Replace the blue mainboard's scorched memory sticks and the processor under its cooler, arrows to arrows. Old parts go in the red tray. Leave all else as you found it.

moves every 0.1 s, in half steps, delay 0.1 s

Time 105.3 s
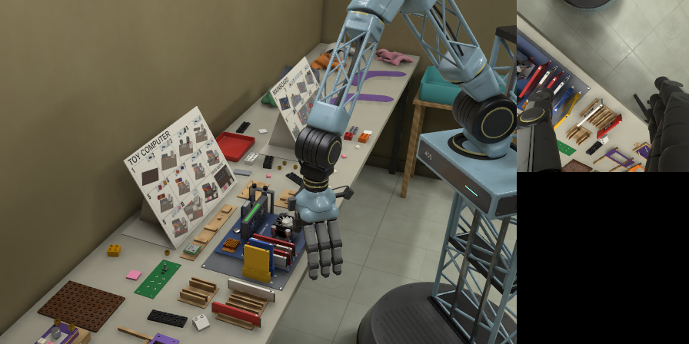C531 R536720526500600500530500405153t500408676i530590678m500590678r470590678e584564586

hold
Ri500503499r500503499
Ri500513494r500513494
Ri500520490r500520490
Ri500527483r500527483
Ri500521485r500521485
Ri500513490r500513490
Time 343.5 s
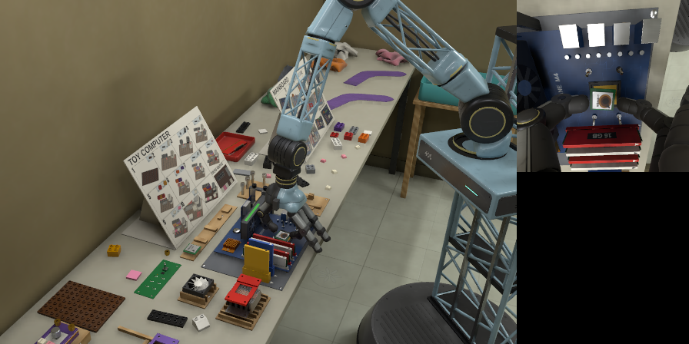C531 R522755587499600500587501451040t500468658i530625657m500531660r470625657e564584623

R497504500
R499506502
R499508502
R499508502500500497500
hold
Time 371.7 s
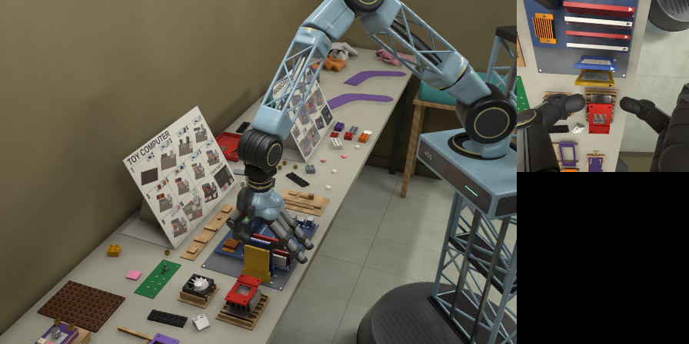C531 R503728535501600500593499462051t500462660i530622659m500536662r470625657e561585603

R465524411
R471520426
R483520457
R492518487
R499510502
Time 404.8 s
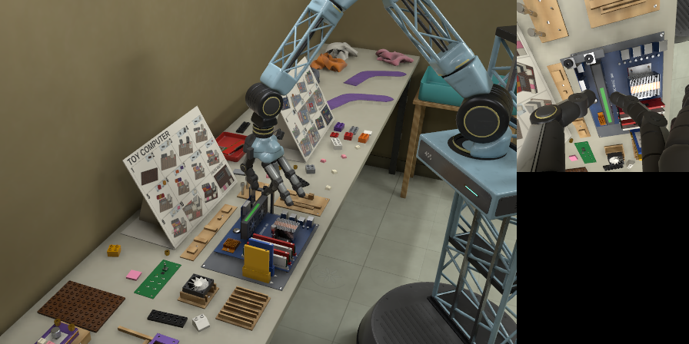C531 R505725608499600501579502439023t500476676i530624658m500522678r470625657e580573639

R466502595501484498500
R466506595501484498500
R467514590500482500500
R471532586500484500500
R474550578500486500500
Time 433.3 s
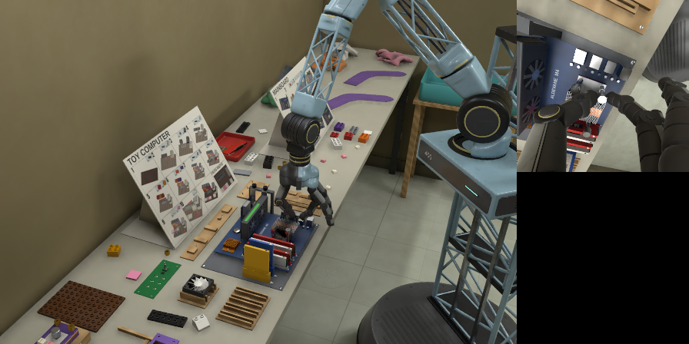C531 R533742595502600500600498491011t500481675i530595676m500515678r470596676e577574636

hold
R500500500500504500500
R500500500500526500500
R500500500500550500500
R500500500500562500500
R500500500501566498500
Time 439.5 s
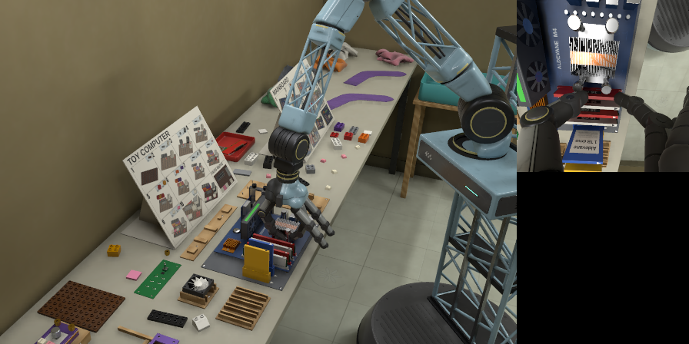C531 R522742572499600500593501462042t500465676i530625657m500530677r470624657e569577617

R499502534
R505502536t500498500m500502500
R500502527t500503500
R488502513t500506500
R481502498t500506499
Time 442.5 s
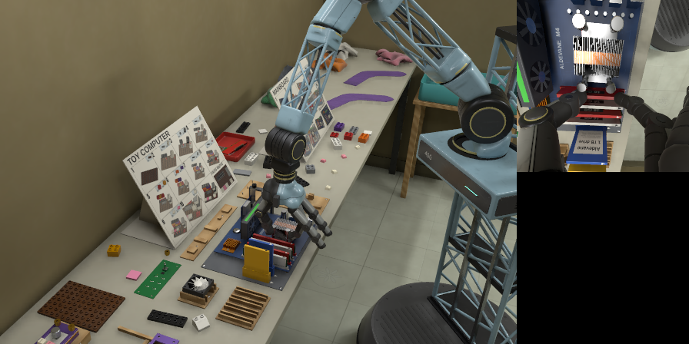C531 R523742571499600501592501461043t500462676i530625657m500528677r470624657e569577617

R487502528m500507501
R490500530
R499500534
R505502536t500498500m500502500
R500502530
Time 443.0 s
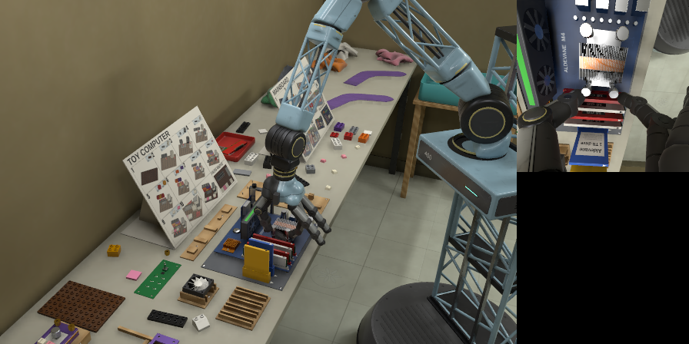C531 R520742577499600500593501463056t500457676i530625657m500536678r470624657e570577622

R488502513t500506499
R481502498m500498500
R481500488t500503500
R480500487t500501500m500492500
R475500494m500490499
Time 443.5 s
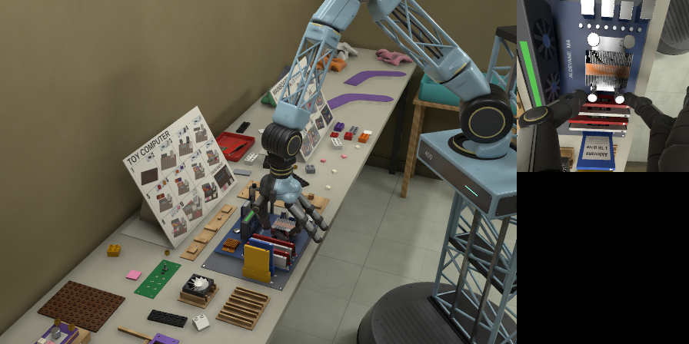C531 R518742577500600500592500462058t500462676i530625657m500544679r470624657e568579622

R468500499m500487499
R472502497m500484498
R520502480m500481497
R567500465
R553496480m500501500
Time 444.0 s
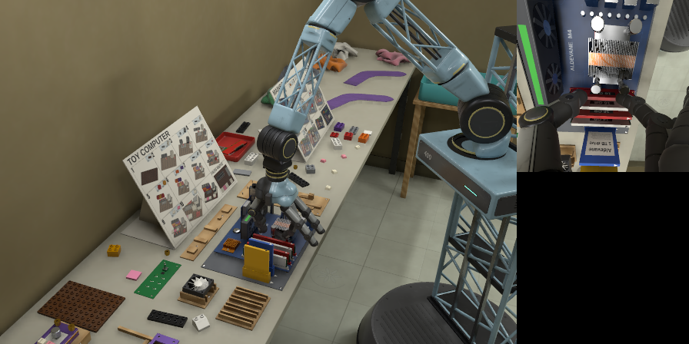C531 R520742572500600500592500461043t500462676i530625657m500528677r470624657e568578618

R510498510m500506501
R487502528m500506501
R490502530m500504501
R500500533t500497501
R505502536t500498500
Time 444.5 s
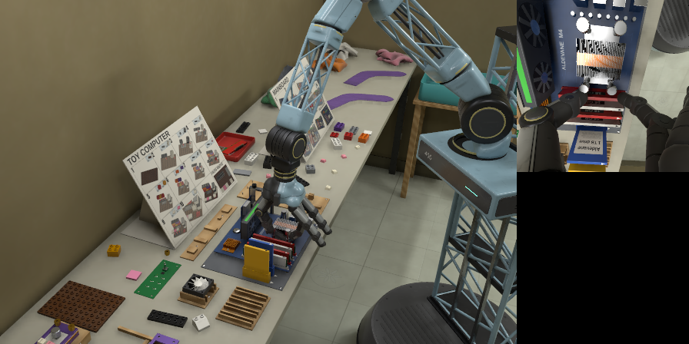C531 R520741575499600500593501463053t500459676i530625657m500535678r470624657e569577620

R500502530t500503500
R488502513t500506500
R481500498
R481500488m500496499
R480500487m500492499
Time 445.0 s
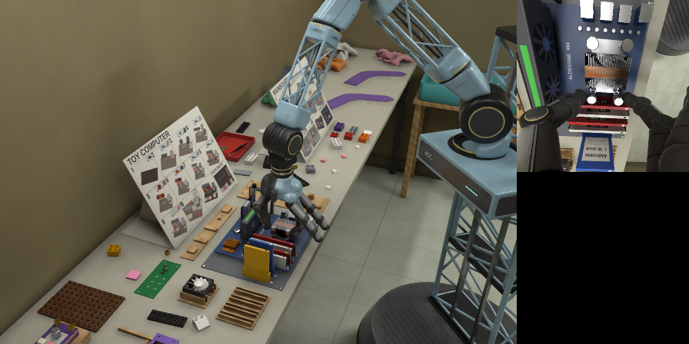C531 R519742578500600500592500462057t500462676i530625657m500542679r470624657e569578623

R475502494m500489499
R468500499t500500499m500487498
R466500499m500484498
R475502504m500482497
R489500504m500488498
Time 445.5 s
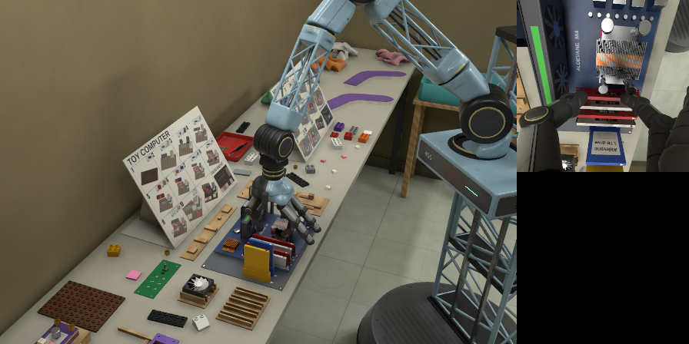C531 R512742576500600500592500461049t500463676i530625657m500535678r470624657e566581622

Rm500501500
Rm500506501
R506500495
R545500477m500504501
R579500462
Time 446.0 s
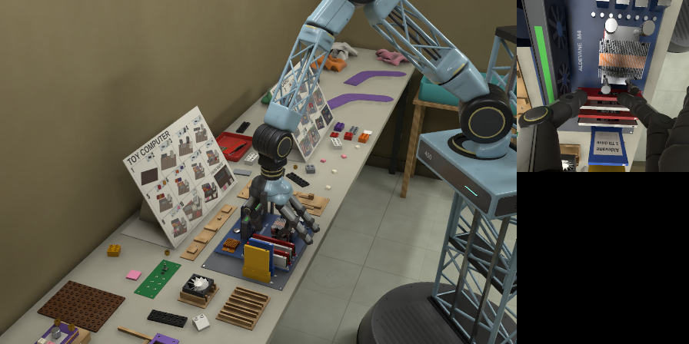C531 R515742574500600500592500461049t500463675i530625657m500534678r470624657e567580621

R554498481
R509498512
R487502528
R488502529t500497501
R497500533
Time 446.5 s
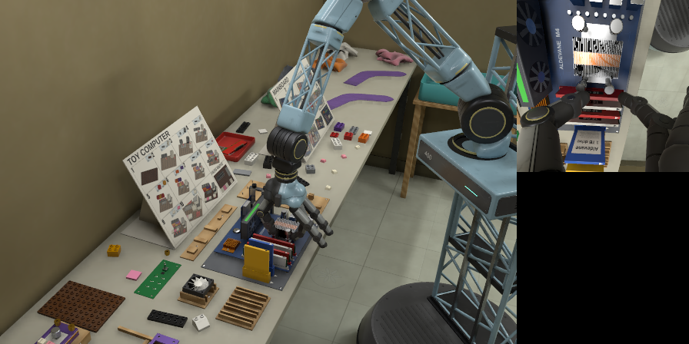C531 R521742573499600500593501463046t500467675i530625657m500535678r470624657e569577619

R503500540t500494502
R498502539t500497501
R489502522t500503500
R482502497t500504500
R482500487t500503499m500495499
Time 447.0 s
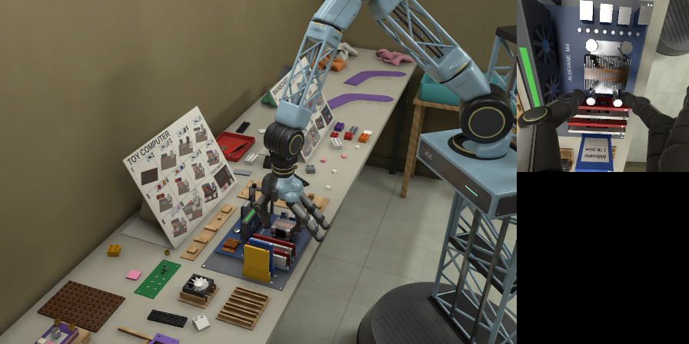C531 R519742579500600500592500462059t500459677i530625657m500541679r470624657e569578623

R480500487m500492499
R475500494m500489499
R470500497m500486499
R472500494m500483498
R518502479m500481497
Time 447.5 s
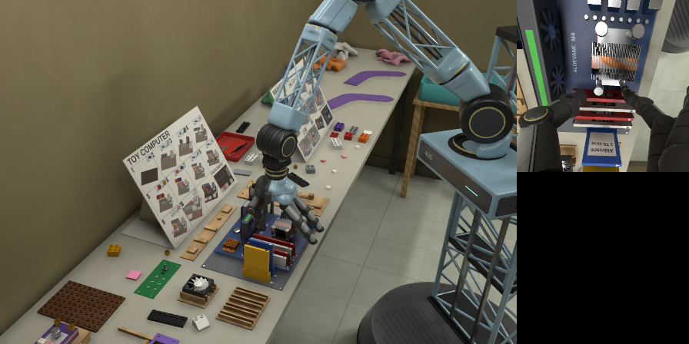C531 R514742575500600500592500461054t500462676i530625657m500540679r470624657e567581622

R567500465m500486497
R554496481m500501500
R510498510m500506501
R487502528m500507501
R489502532
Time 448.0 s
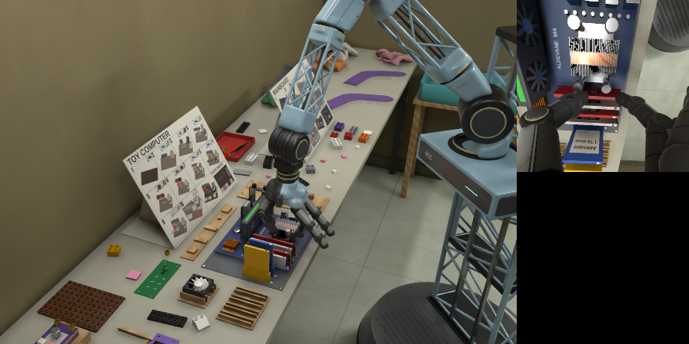C531 R521742572499600500593501463044t500466675i530625657m500533677r470624657e569577618

R497500533
R500500540t500493502
R493502545t500492502m500501501
R485502544t500490502
R485502534t500490501
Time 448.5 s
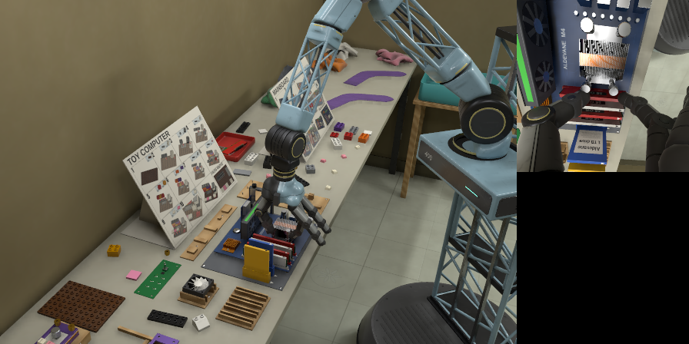C531 R519742577500600500593500464056t500461676i530625657m500540679r470624657e569578622

R486500502
R481500486t500502500m500491499
R476500489t500504499m500488498
R468500496m500486498
R472500494m500483497
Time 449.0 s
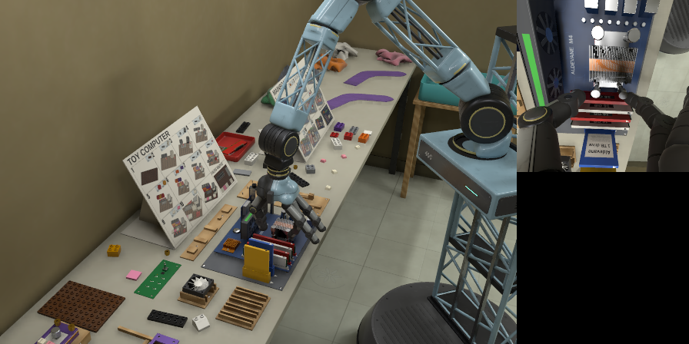C531 R515742576500600500592500462062t500461676i530625657m500546679r470624657e567580622

R518500479m500481497
R567500468t500501500m500487497
R553498483m500501500
R510498510m500507501
R487502528m500507502
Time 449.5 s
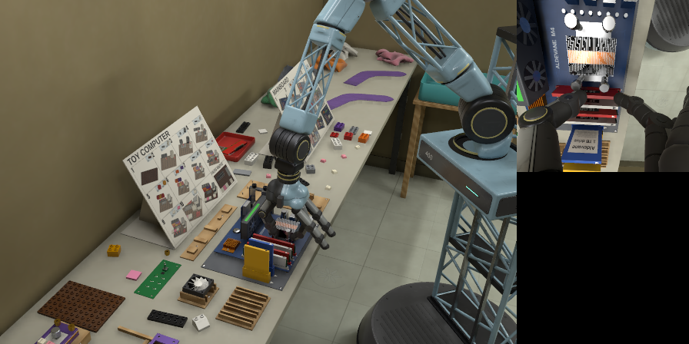C531 R522742572499600500592501462044t500464675i530625657m500531677r470624657e569577617

R488502529
R496500535t500494502m500502501
R500500540t500492502
R492500544t500489502
R483502545t500487502
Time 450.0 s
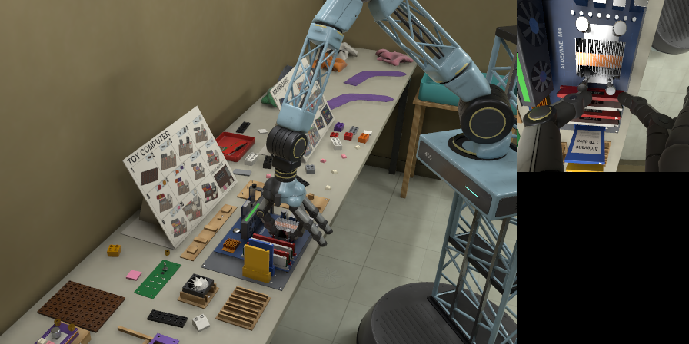C531 R520742573499600499594500465040t500472674i530625657m500535678r470624657e569578621

R479502537t500484503
R485504526t500482503
R483504502t500493501m500494499
R478502493t500502500m500489499
R469502491t500506499m500486498
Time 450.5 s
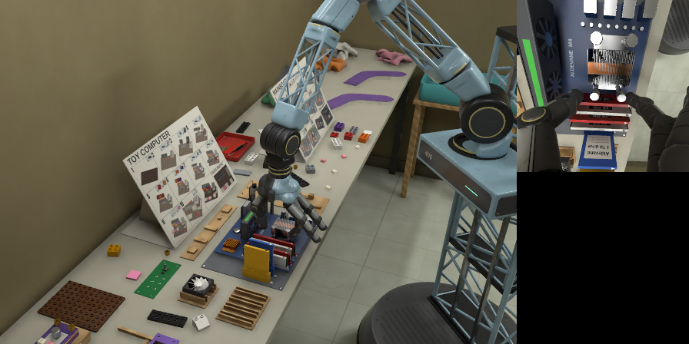C531 R517741577500600500592500462068t500456677i530625657m500547679r470624657e568579623

R472502491t500506499m500483498
R520502477m500480497
R567500465m500485498
R553496483m500500501
R509498512m500506501
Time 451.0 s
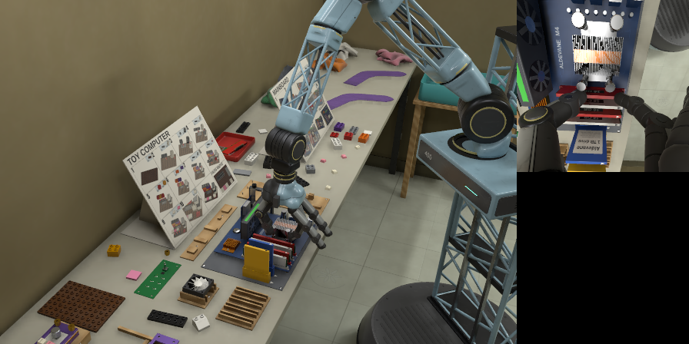C531 R522742570500600500592500462043t500462676i530625657m500528677r470624657e568578618

R486502529m500507501
R487502530
R496500535t500494501
R500500540t500491502
R492502544t500488502
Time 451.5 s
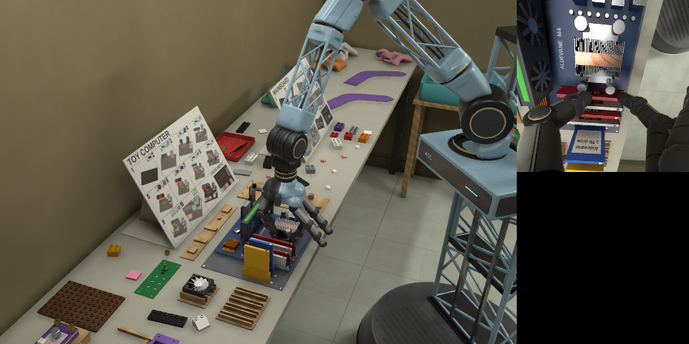C531 R521742573499600499594500465041t500471674i530625657m500535678r470624657e569577620

R483502545t500486502
R479502537t500483503
R480500530t500479503
R486504515501508498500t500484502
R478502499t500499500m500491499
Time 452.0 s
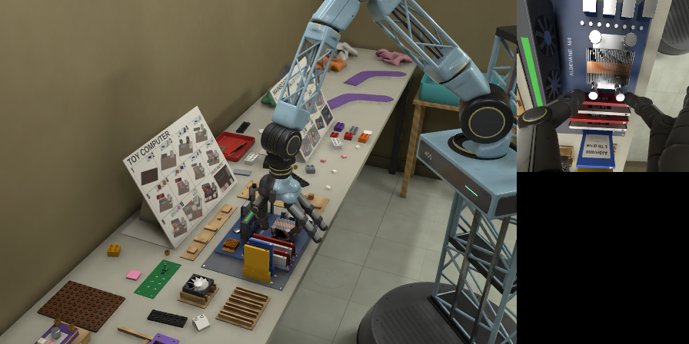C531 R517741578500600500592500462068t500455676i530625657m500546679r470624657e568579623

R469504494t500506500m500487499
R464504495t500508499m500483498
R473502500m500480498
Rm500484498
Rm500499500
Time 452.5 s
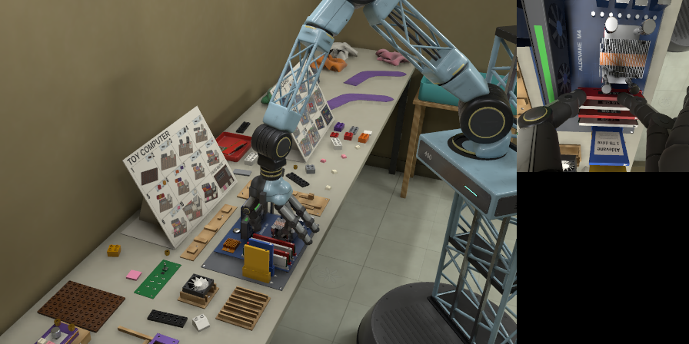C531 R512742576500600500592500461046t500461676i530625657m500530677r470624657e566582622

Rm500505501
hold
R499494502
R499486502m500502500
R499478502
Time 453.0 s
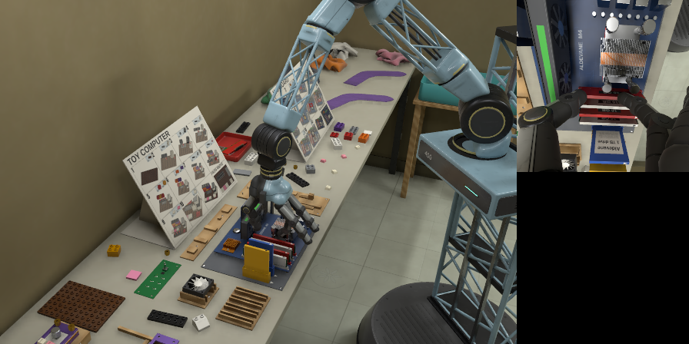C531 R512741576500600500592500461050t500462676i530625657m500534678r470624657e566581622

R502472504
R516466522
R532464544
R543470563
R549482572
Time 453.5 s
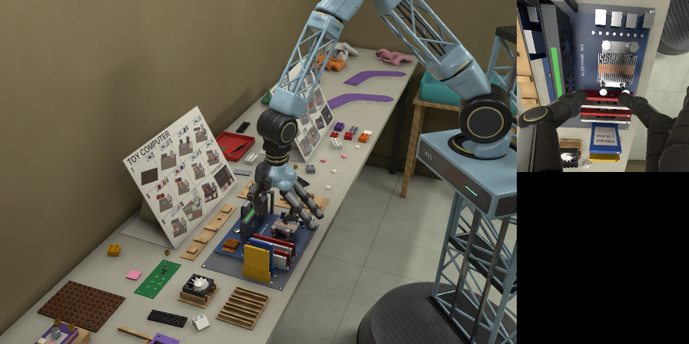C531 R517732585500600500592501461051t500462676i530625657m500536678r470624657e576573628

R551500576
R550514573
R543528563
R535534549
R520538527
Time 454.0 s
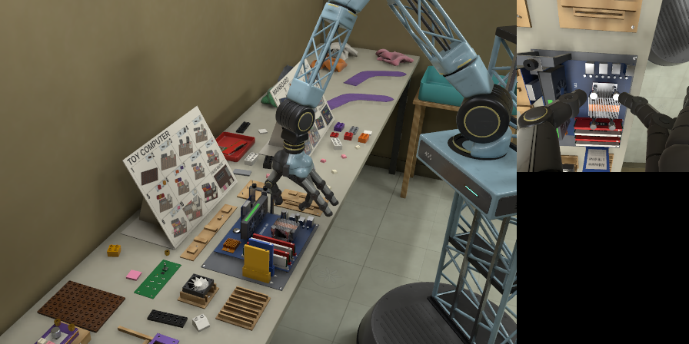C531 R530736602500600500592500461051t500462676i530625657m500536678r470624657e582570636

R506538509
R500524500
R500508500
hold
hold
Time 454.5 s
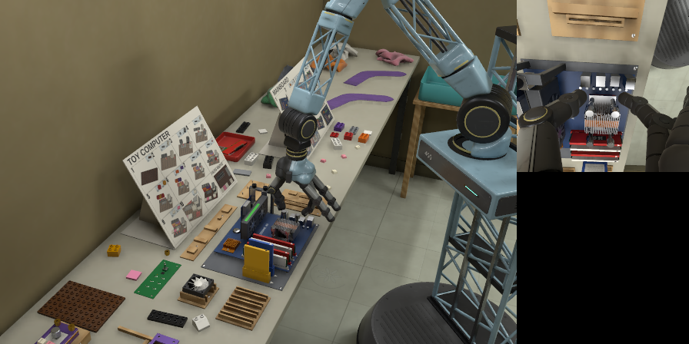C531 R530742604500600500592500461051t500462676i530625657m500536678r470624657e579572635

R476500499
R458500499
R471500488
R500500477
R511498476
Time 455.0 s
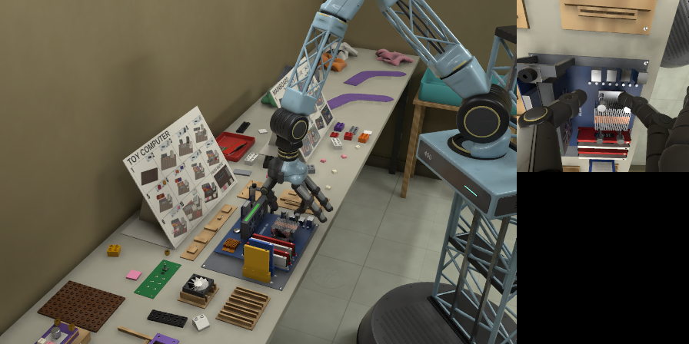C531 R525742602500600501592500461048t500462676i530625657m500533678r470624657e576575635

R508498473
R500500470m500503501
R497500468m500504501
R501500468
R512500484m500494499e501498496
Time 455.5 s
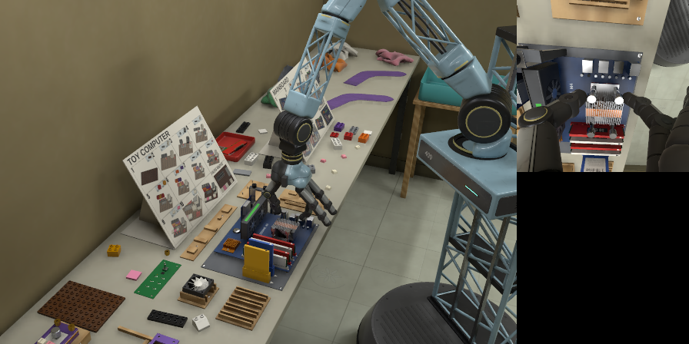C531 R527742596500600501593500462057t500462676i530625657m500542679r470624657e576574632

R518498503m500494499e507496508
R518500516t500503500e510494510
R524502515t500506500m500499500e511492506
R528500509t500508499m500499500e510490500
R536500502t500510499e511488496
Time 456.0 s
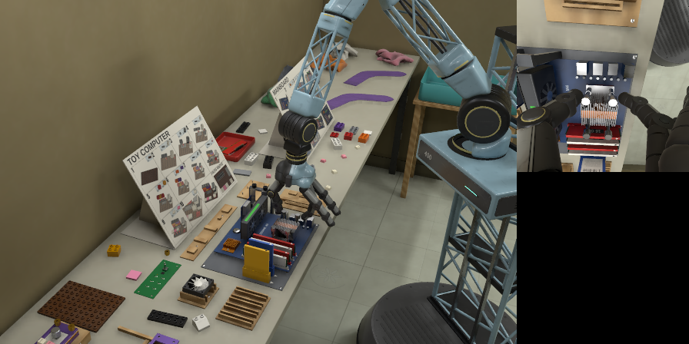C531 R531742598499600500592501461058t500455677i530625657m500536678r470624657e578572632

R532502501t500512498e510492497
R481500516t500514498e496510522
R430500530t500511498e481530541
R441502515498498499500e484524525
R488502489t500498500e492508497
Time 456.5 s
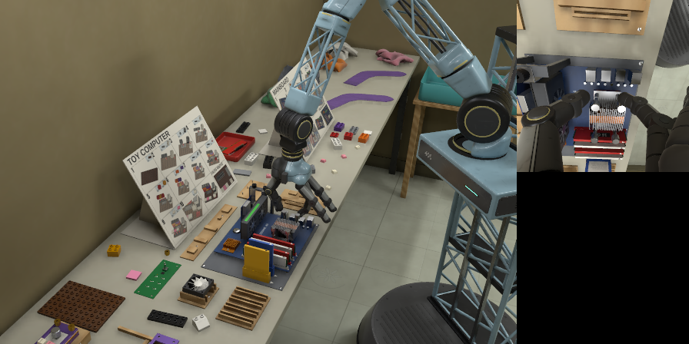C531 R525742603501600500592499461045t500468675i530625657m500536678r470624657e577575637

R511498476t500495501
R508498473
R500498470t500496501m500503500
R497498468m500504500
R501498466
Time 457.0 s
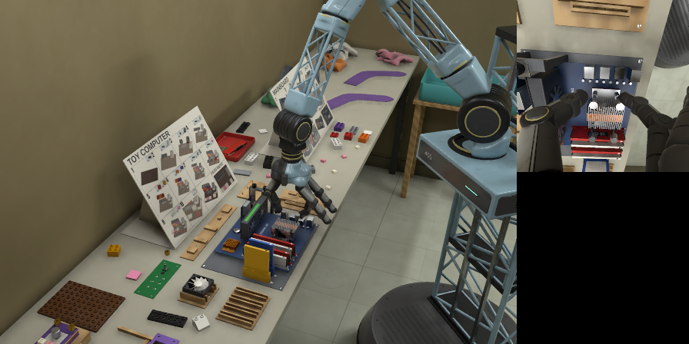C531 R527742598500600500593500463056t500463676i530625657m500542679r470624657e576575634

R512500481m500494499
R518498503m500494500
R521500516m500497500
R524500515t500505499
R528500509t500508499
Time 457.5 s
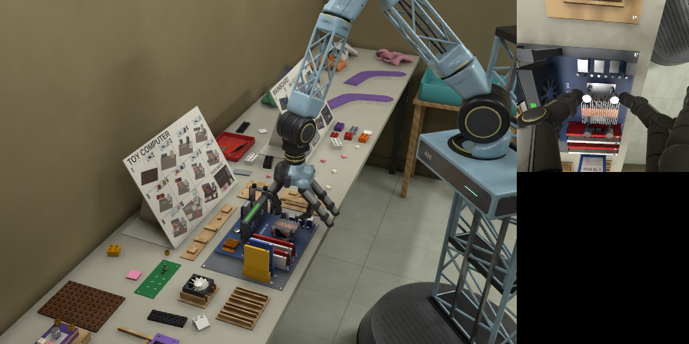C531 R529742597500600500592500462057t500456677i530625657m500536678r470624657e577573632

R536500502t500510498
R533500503t500513498
R482500517t500515498
R430500530t500512498
R441502515t500506499
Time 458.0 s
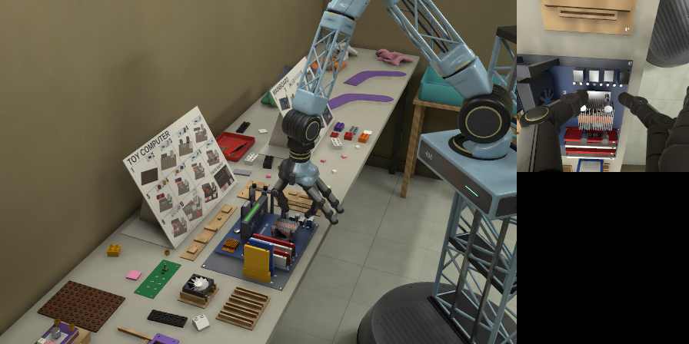C531 R527742602500600500592500461046t500467675i530625657m500536678r470624657e578574636

R488502489t500498500
R512498474t500495501
R508498473t500494501
R500498470m500505501
R497498465m500506501
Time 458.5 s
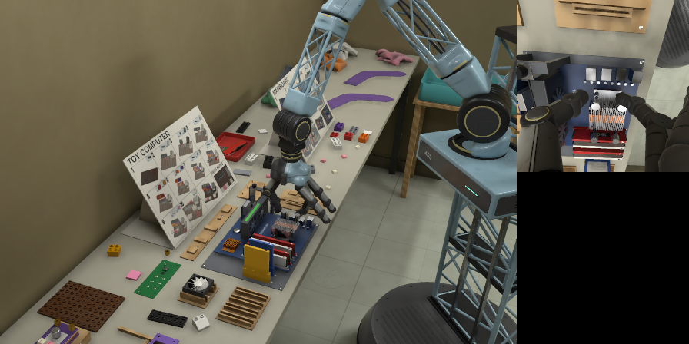C531 R527742601501600501593500463045t500464676i530625657m500532678r470624657e576575635

R502498461m500506501
R509500472
R517500500m500495499
R520498517
R525500516t500505500m500497500
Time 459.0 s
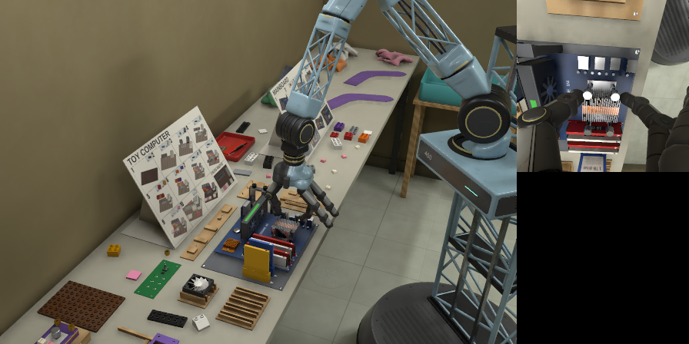C531 R528742596500600500593500462057t500457676i530625657m500538678r470624657e576574632

R530500510t500507499
R536500505t500510499m500499500
R533502503t500513498
R482502514t500514498
R430500530t500512498
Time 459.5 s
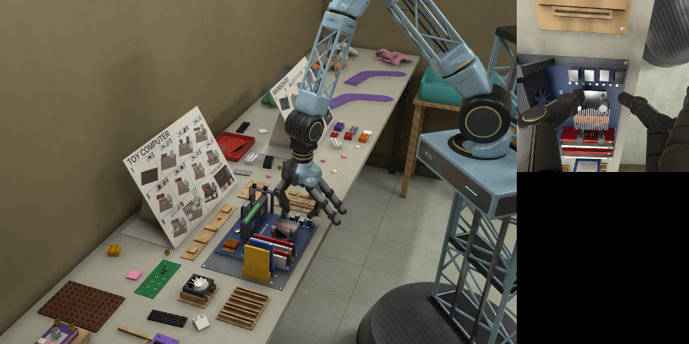C531 R533742600500600500592500461048t500465675i530625657m500535678r470624657e579572633

R441500515
R487500490t500498500
R512498474t500495501
R509500474t500494501
R500500470m500504501
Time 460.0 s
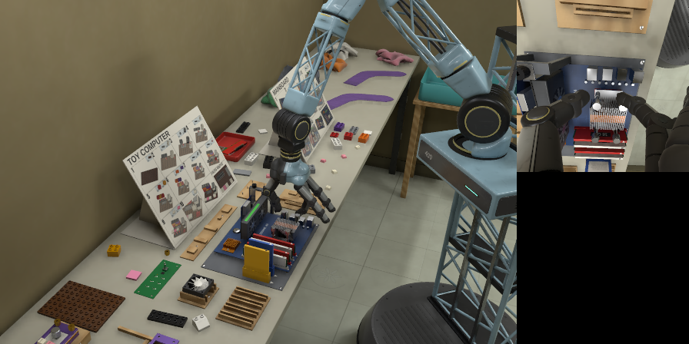C531 R527742601501600500593500462044t500465675i530625657m500532678r470624657e577575635

R497498465m500505501
R501498466
R512502481m500494499
R519500504m500494499
R521500516
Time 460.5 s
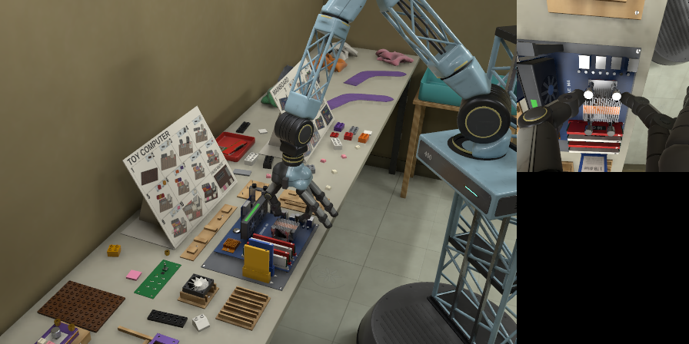C531 R528742596500600500593500462056t500458676i530625657m500537678r470624657e576574632

R525500516
R530500510t500507499
R536500502t500510499
R532500501t500513499
R481502516t500515498
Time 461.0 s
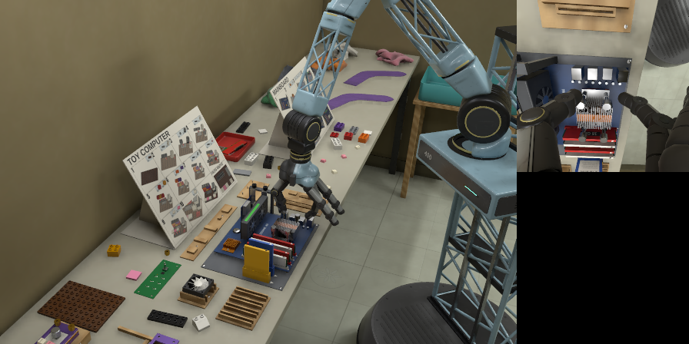C531 R534742599500600500592500461057t500455677i530625657m500535678r470624657e579571632

R430502530t500512498
R442502517
R488500489t500498500
R512496474t500495501
R509498474t500494501m500502500
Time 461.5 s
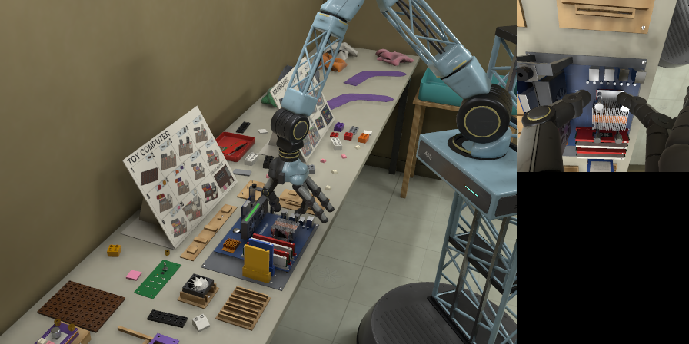C531 R526742602501600500592500462042t500467675i530625657m500532678r470624657e576575637

R500498470m500505501
R495498466
R501498466m500502500
R512502481m500494499
R519500504m500494499
